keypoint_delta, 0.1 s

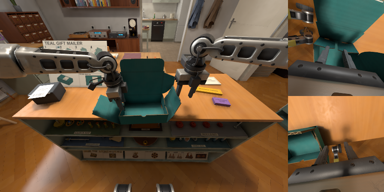R 185 294 335, 0 100 0, 100 0 4, 50. L -106 341 323, 11 99 1, -4 -1 100, 43. Base. Head 0 42. Camera 413, 0 67 74, 100 0 0

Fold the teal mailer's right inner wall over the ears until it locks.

R476498500496500499504500499 L500508501499500504499499495 B500500500 E501499
